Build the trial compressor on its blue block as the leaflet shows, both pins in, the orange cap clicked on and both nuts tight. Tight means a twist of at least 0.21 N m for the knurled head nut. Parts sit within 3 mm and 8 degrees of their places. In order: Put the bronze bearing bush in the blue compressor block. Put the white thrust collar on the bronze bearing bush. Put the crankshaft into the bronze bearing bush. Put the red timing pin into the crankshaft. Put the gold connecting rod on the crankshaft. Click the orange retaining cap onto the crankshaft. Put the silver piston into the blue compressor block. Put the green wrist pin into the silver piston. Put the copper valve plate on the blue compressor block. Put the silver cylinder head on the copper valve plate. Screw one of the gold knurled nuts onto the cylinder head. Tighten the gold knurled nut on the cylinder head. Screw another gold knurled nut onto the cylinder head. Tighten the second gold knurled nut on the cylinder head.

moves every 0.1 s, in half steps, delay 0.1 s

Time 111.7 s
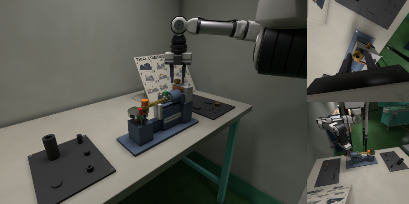C522 R527548430500600500599500489036e614498407

R500502500499380498500
R498498501500380500500e496506502
R500498500498382501500
R502500499498390501500e500506500
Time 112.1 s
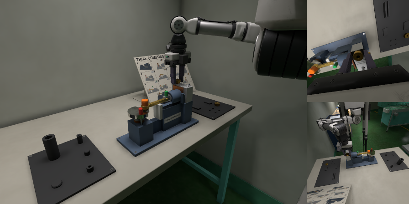C522 R527548430500600500575500567036e613500408

R500500500500428500500
hold
R500502500500496500500
R500500500500500500476
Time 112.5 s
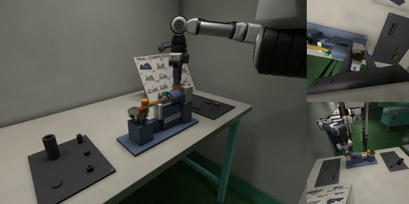C522 R527548430500600500541500591036e613501408

hold
hold
hold
hold
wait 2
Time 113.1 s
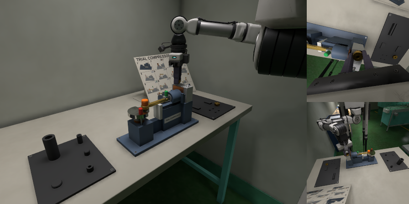C522 R527548430500600500541500591027e613501408

hold
R499500498500546500500
R499500498500592500500
R499500498500618500500e502492499
R499500498500620500500
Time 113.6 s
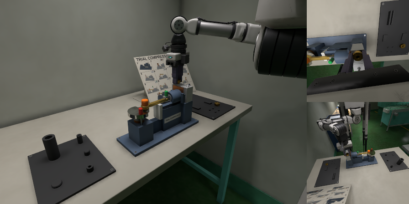C522 R527548430501600500573500568027e613501408

R499500498500620500500e501482497
R499500498500620500500
R499500498500620500500
R499500498502620499500e502486499
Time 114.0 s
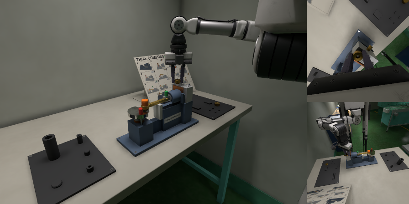C522 R527548430501600499600499491027e613498407

R499500498502618499500
R499500498500618500500e501480497
R499500498500620500500
R499500498500620500500
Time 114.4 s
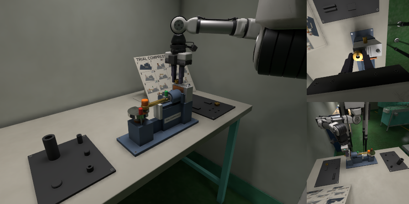C522 R527548430501600500560499420027e614496407

R499500498500618500500e499482498
R499500498500618500500
R499500498502618499500
R499500498502618499500e501482497
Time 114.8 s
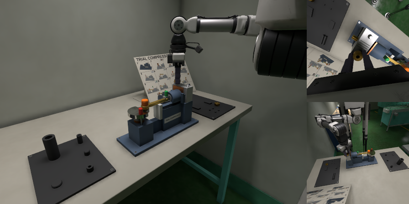C522 R527548430501600499480499402027e614492407

R499500498502618499500
R499500498500618500500e498474496
R499500498500618500500
R499500498502620499500
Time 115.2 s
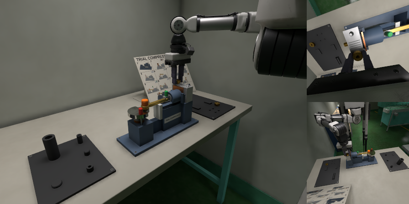C522 R527548430501600499414500448027e613489406

R499500498502620499500e498478496
R499500498502618499500
R499500498500618500500e498472494
R499500498500618500500
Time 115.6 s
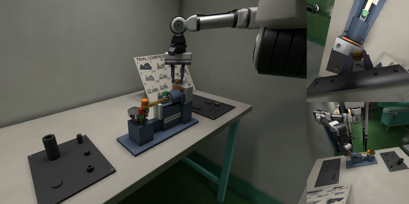C522 R527548430501600500404501529027e613484405

R499500498500618500500e495468493
R499500498502618499500
R499500498502618499500
R499500498501612502510e495474493
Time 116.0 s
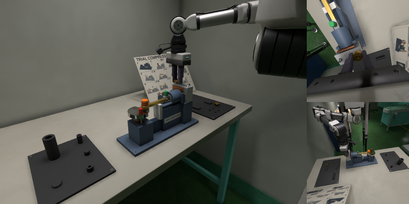C522 R527548430501600500457501590027e612478404

R499500498501572502509
R499500498500530500500
hold
hold
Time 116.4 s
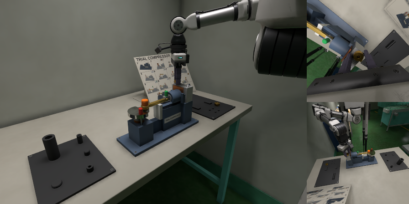C522 R527548430501600499499501600037e612475403

hold
R500500500
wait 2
R500500500500454500500
R500500500500406500500e507526506
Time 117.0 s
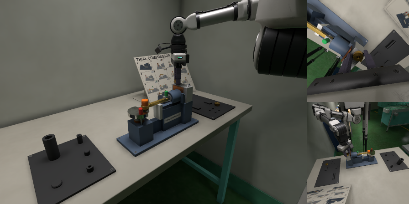C522 R527548430501600499497501600036e612474403

R500500500500382500500
R500500500500382500500e504524505
R500502500500382500500
R500500500498382501500e506526504
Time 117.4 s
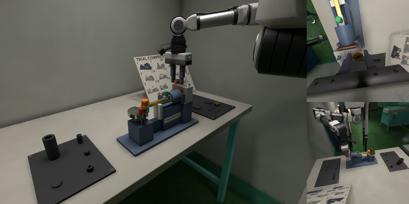C522 R527548430501600500426500567036e613480405

R500500500498382501500
R501500502500382500500e502520504
R500500500499382498500
R500500500499382498500
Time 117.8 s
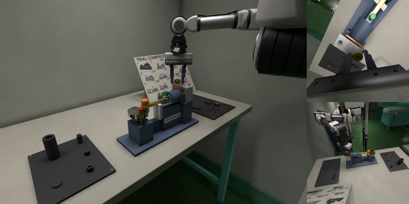C522 R527548430500600500401500490036e614485405

R500500500500382500500e502522504
R500500500500382500500
R500500500500382500500e501514502
R500500500500380500500
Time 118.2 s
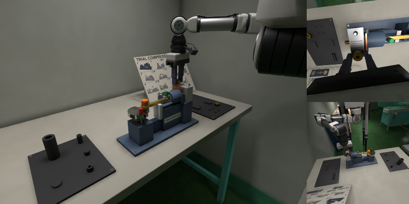C522 R527548430500600500441500419036e614490406

R500500500500380500500e501518502
R500500500499382498500
R500500500499382498500e497512503
R500500500498382501500
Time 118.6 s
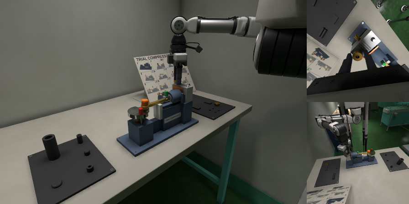C522 R527548430501600500520500402036e614494407

R500500500498382501500e503514501
R500500500500382500500
R500502500500382500500e496506502
R500502500500382500500
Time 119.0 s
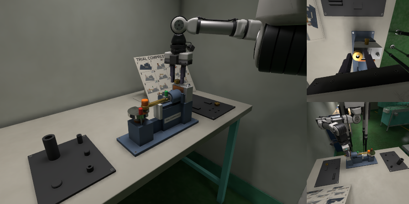C522 R527548430500600500586500449036e614497407

R500500500500382500500e496508502
R500498500500380500500
R500500500500380500500e496508502
R500500500500382500500
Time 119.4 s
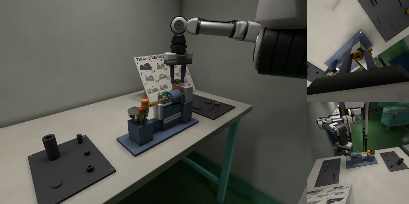C522 R527548430500600500595500530036e613499407

R500500500500382500500e496508502
R500500500498390501500
R500500500500428500500
R500500500500470500500
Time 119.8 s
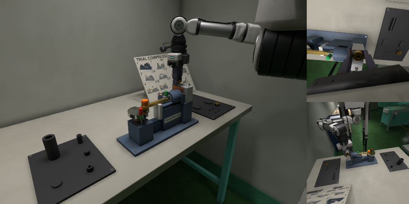C522 R527548430500600500546500589036e613501408

R500500500
R500500500500500500476
hold
hold
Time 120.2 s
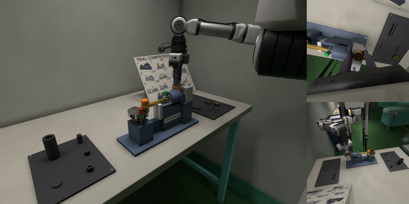C522 R527548430500600500540500592036e613502408

hold
hold
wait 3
R499500498500546500500e502492499
R499500498500594500500
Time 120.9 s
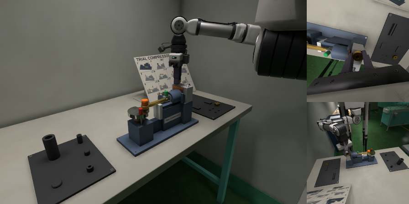C522 R527548430500600500542500591027e613502408

R499500498500618500500e504490498
R499500498500620500500
R499500498500620500500e504488498
R499500498500620500500
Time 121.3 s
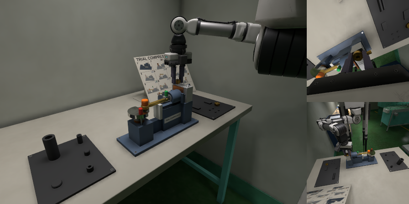C522 R527548430500600500595500532027e613500408

R499500498502620499500e501482497
R499500498502620499500
R499500498500620500500e499482498
R499500498500620500500
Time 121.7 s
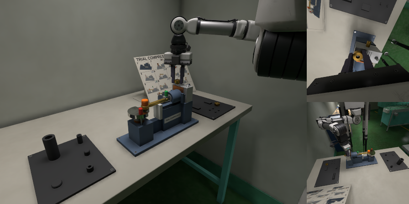C522 R527548430501600500587499452027e613498407

R499500498500620500500e502486499
R499500498500618500500e499484498
R499500498500618500500
R499500498502620499500e501484497
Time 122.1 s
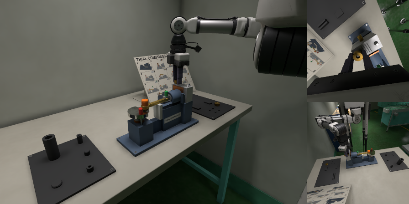C522 R527548430501600499522499403027e614494407

R499500498502620499500
R499500498502618499500e501480497
R499500498503618501500
R499500498503618501500e500478496
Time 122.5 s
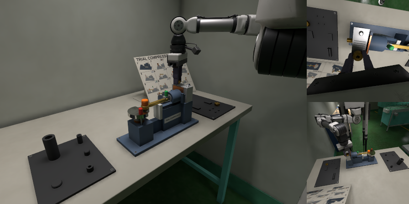C522 R527548430501600500443500418027e614491407

R499500498500618500500
R499500498500618500500e497474497
R499500498500620500500
R499500498500620500500e494472496
